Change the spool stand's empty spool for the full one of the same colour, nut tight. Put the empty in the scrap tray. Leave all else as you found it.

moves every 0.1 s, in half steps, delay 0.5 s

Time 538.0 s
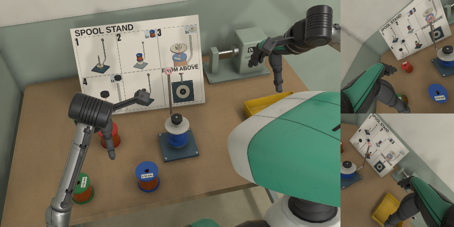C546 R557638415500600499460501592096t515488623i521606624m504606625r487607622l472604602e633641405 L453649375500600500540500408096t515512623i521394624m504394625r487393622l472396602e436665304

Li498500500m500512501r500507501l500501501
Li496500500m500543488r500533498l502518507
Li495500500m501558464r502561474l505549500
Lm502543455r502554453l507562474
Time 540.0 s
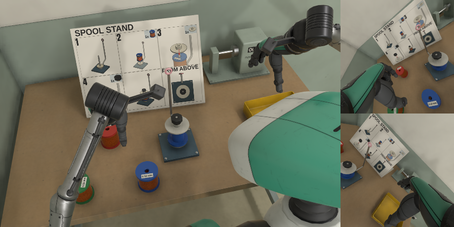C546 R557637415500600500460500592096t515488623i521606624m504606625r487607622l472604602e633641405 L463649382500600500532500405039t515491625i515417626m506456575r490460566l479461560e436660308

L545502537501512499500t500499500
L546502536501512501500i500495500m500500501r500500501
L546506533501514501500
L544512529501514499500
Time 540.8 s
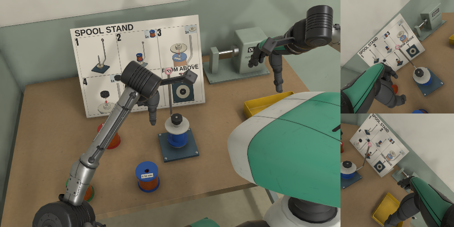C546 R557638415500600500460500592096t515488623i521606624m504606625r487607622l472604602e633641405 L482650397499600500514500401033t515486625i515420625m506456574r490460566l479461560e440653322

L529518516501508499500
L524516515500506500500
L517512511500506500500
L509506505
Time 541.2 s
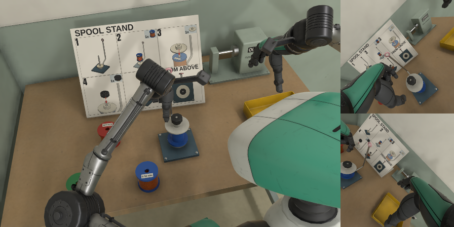C546 R557637415500600500460500592096t515488623i521606624m504606625r487607622l472604602e633641405 L491654403500600499505499400033t515486625i515420625m506456574r490460566l479461560e443655329

L503500500
hold
hold
hold
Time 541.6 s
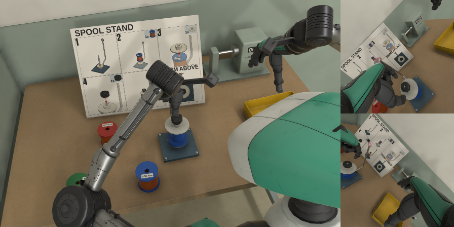C546 R557637415500600500460500592096t515488623i521606624m504606625r487607622l472604602e633641405 L497658407500600499499499400033t515486625i515420625m506456574r490460566l479461560e446656332

L500506500
L500512497
L500516497
L499516499t500499500
L499520499i500501500
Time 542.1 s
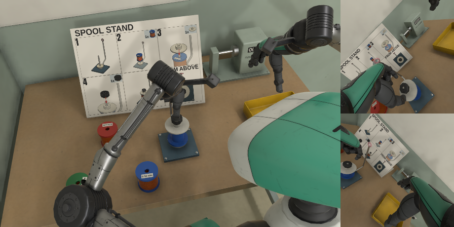C546 R557637415500600500460500592096t515488623i521606624m504606625r487607622l472604602e633641405 L497658407500600500498500400033t515486625i515420625m506456574r490460566l479461560e446657333

L500524497t500496500i500502500
L500522497t500494500i500505500
L499520499t501481496i502518497m500500497r500500497l500500498
L499518499t500498500i500503500m500500501r500500499l499500500
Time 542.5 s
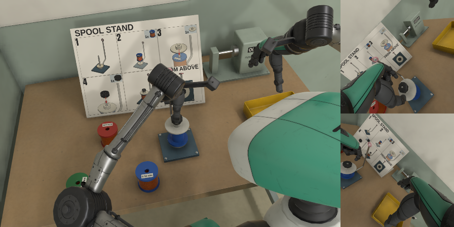C546 R557637415500600500460500592096t515488623i521606624m504606625r487607622l472604602e633641405 L497660407500600500498500400033t515486625i515420625m506456574r490460566l479461560e446658332

L499514499t501487498i501512498m500500499r500500499l500500499
Lt499508501i498495501m500500502r500500501l500500501
Lt499506501i498495501r500500501
Lt499509501i499493501m500500501
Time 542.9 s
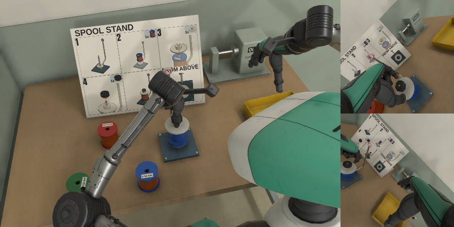C546 R557637415500600500460500592096t515488623i521606624m504606625r487607622l472604602e633641405 L497665407500600500498500400029t515483625i515422625m506456574r490460566l479461560e445661330

Lt500503500i500498500
L500500500t500496500i500504500
Lt500493500i500506500
Lt500495500i500505500
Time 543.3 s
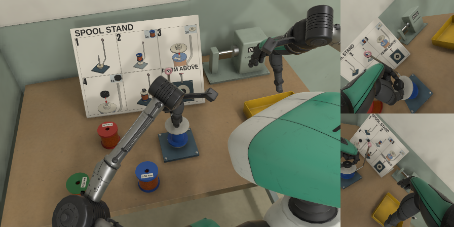C546 R557638415500600500460500592096t515488623i521606624m504606625r487607622l472604602e633641405 L497668407500600500498500400015t516474624i516430625m506457573r490460565l479461559e445662329

Lt500496500i500506500
Lt500496500i500501500
Lt500496500
Lt500496500
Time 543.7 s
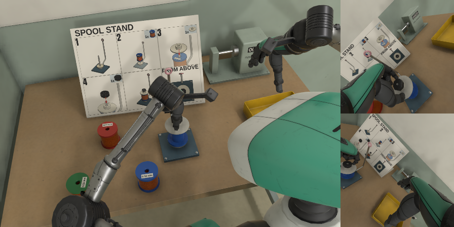C546 R557637415500600500460500592096t515488623i521606624m504606625r487607622l472604602e633641405 L497668406500600500498500400025t515480624i515425625m506457574r490460566l478461560e445662329

Li501507499
Lt501492498i501512498m500500497r500500498l500500498
Lt501487496i502517496r500500497l501500497
Lm500500497
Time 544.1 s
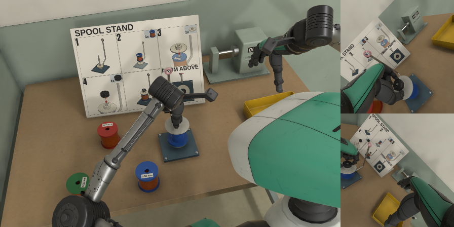C546 R557638415500600500460500592096t515488623i521606624m504606625r487607622l472604602e633641405 L497668407500600500498500400016t515474624i515429626m506457574r490460566l478461560e445662329

Lt501486496i502517496m500500497r500500497l501499497
Lm500500497r500500497
Lm500500497l500500498
Lm500500497r500500497l500500498
hold
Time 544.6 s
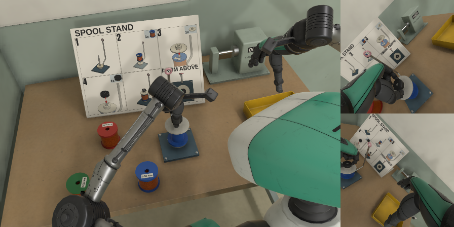C546 R557638415500600500460500592096t515488623i521606624m504606625r487607622l472604602e633641405 L497668407500600500498500400013t515472624i515431626m506457572r490460563l479461557e445662329

Lm500500497r500499497l500499498
hold
hold
Lm500499498r500499499l500499499
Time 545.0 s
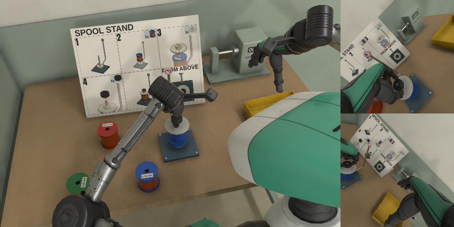C546 R557638415500600500460500592096t515488623i521606624m504606625r487607622l472604602e633641405 L497668407500600500498500400013t515472624i515431626m506456568r490460560l479460555e445662329

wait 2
L501498499500492500500m500499499r499499499
L501498499500480500500
L500498497500472500500
L500498500500470500500
L500498500500468500500
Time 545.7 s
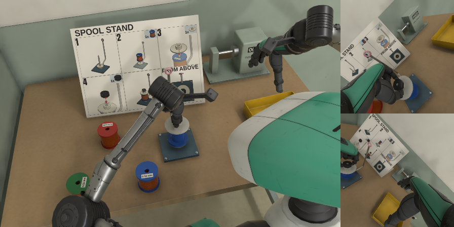C546 R557638415500600500460500592096t515488623i521606624m504606625r487607622l472604602e633641405 L497668407500600500498500400014t515472624i515431626m506456563r490458557l478458552e445662329

L500498500500468500500
L500500500499468501500
L500498500499470501500
L499498499500470500500
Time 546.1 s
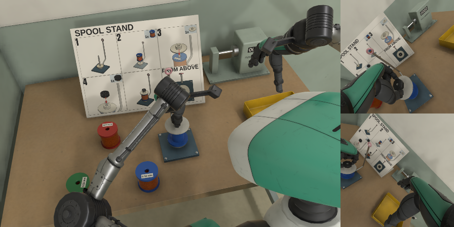C546 R557638415500600500460500592096t515488623i521606624m504606625r487607622l472604602e633641405 L497668407501600500513500401014t514472624i515431626m506455562r490458556l478458551e445662330

L499500499500468500500
L501498499499468501500
L501498499499470501500
L500500500500470500500
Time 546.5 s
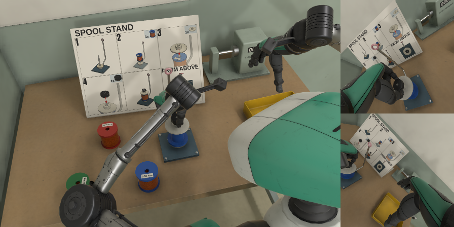C546 R557637415500600500460500592096t515488623i521606624m504606625r487607622l472604602e633641405 L497668407500600500536500407014t514472624i515432626m506455562r490458556l478458551e448661334

L499498499500470500500
L500498497500468500500
L499500499500468500500
L500498500500470500500
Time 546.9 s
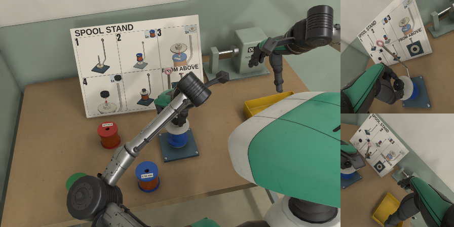C546 R557638415500600500460500592096t515488623i521606624m504606625r487607622l472604602e633641405 L497668407500600500557500418014t515473624i515432626m506455562r490458556l478458551e451660339

L500498500500470500500
L500498500500476500500
hold
hold
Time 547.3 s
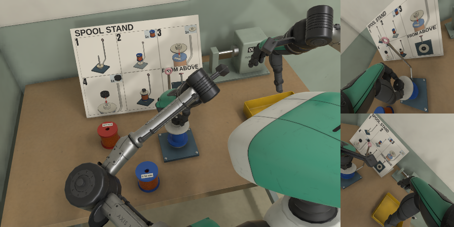C546 R557638415500600500460500592096t515488623i521606624m504606625r487607622l472604602e633641405 L497668407500600500574500433014t515473624i515432626m506455562r490458556l478458551e452651341

hold
L500498500500488500500
L500498500500468500500
L500498500500454500500
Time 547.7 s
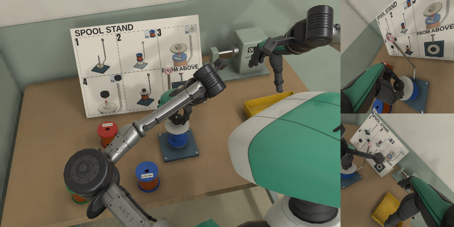C546 R557638415500600500460500592096t515488623i521606624m504606625r487607622l472604602e633641405 L497668407500600500586500448015t514473624i515432626m506455562r490458556l478458551e454640342

L500498500500450500500
L500496500500446500500
L500496500499440499500
L500496500500438500500
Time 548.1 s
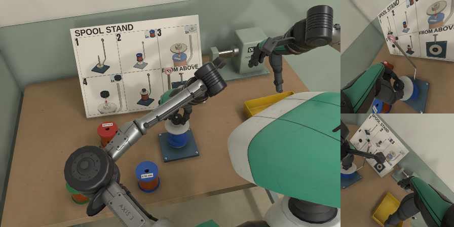C546 R557637415500600500460500592096t515488623i521606624m504606625r487607622l472604602e633641405 L497668407500600500589500454015t514473624i515433626m506455562r490458556l478458551e454638342

L500496500499438501500
L500496500500438500500
L500496500500438500500
L500498500500440500500t504485496i502514496r500499499l500500499
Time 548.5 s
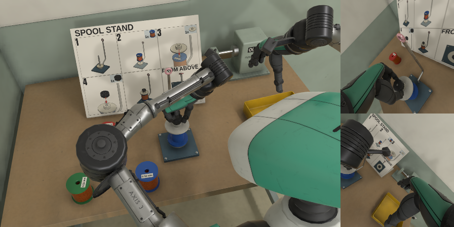C546 R557638415500600500460500592096t515488623i521606624m504606625r487607622l472604602e633641405 L497668407500600500600500491015t514473624i515433626m506455562r490458556l478458551e461625344

L500498500500440500500
L499496499500442500500
L499496501500460500500
L499496501500482500500
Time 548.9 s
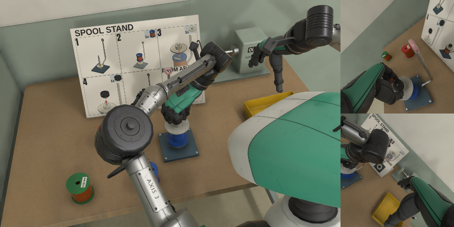C546 R557638415500600500460500592096t515488623i521606624m504606625r487607622l472604602e633641405 L497668407500600500593500537015t514473624i515433626m506455562r490458556l478458551e473615347

hold
hold
L500498500500500500500
hold
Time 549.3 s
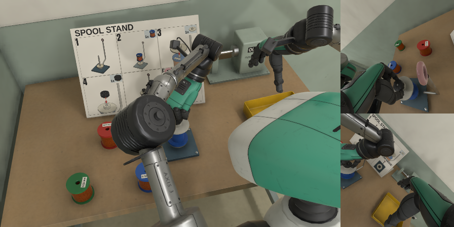C546 R557637415500600500460500592096t515488623i521606624m504606625r487607622l472604602e633641405 L497668407500600500568500573015t515473624i515432626m506455562r490457555l478458551e482611349

hold
Le507492496
L499496499
hold
L500494500
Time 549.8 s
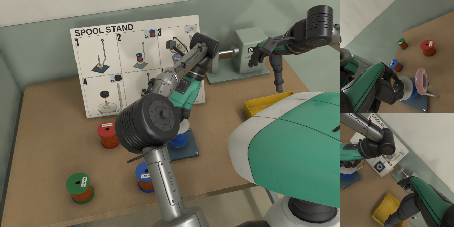C546 R557637415500600500460500592096t515488623i521606624m504606625r487607622l472604602e633641405 L497668408500600500565500576015t514473624i515432626m506455562r490457555l478458551e484610350

hold
L501498499
hold
L499498499
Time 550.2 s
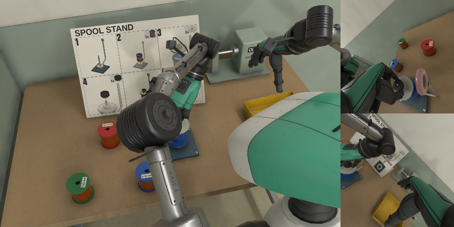C546 R557638415500600500460500592096t515488623i521606624m504606625r487607622l472604602e633641405 L497668407500600500565500576015t515473624i515432626m506455562r490457555l478458551e485610349

hold
hold
Lt502484496
hold
hold
